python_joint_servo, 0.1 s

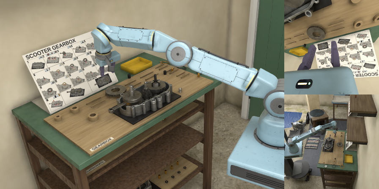R joints -6 65 21 23 -57 100 4, 793 110 191, 21 -6 -98, 35 94 1, 43. Torso joints 491. Camera -103 1148 847, 48 -72 -50, -85 -52 -8
arm.servo_j([-0.109, 1.135, 0.374, 0.393, -0.991, 1.748, 0.074])
arm.gripper.move(0.043)
torso.move(0.491)

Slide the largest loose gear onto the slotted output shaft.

arm.servo_j([-0.082, 1.130, 0.383, 0.441, -0.976, 1.696, 0.107])
